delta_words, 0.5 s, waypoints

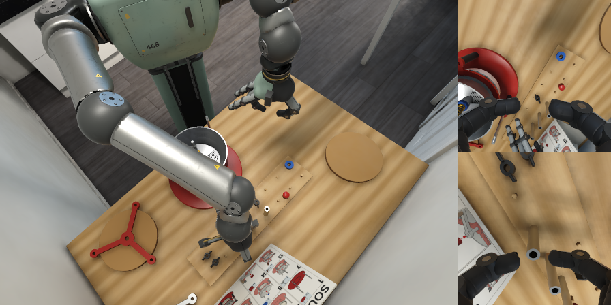R -30 793 104, 0 100 0, -38 0 93, 28, tips 0 -24 129, 23 100 131, 0 22 131, -23 103 129. L 68 591 394, 0 100 -1, 93 0 -36, 28, tips 0 23 129, 23 -102 129, 0 -22 130, -23 -102 129. Base. Camera 873, -6 90 43, 100 7 0

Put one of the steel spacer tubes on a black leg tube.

R down 13 close 5t500504500i500503497m500497500r500500499 L right 0 open 1t500500500i500500500m500499500r500500500
